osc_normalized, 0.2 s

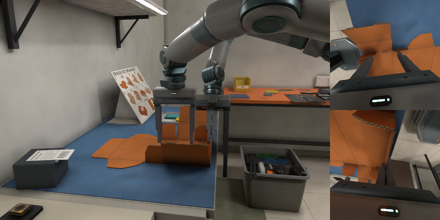R 567 55 57, 1 58 -82, -100 1 0, 3. L 678 157 91, -1 0 -100, 100 0 -1, 91. Base. Camera 562 947 374, 18 -96 -23, -98 -18 -2

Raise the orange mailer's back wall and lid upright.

[0.001, 0.006, -0.011, 0.000, 0.000, 0.000, 0.99, 0.202, 0.012, -0.100, -0.007, -0.001, -0.008, -0.50, 0.000, 0.000, 0.000]
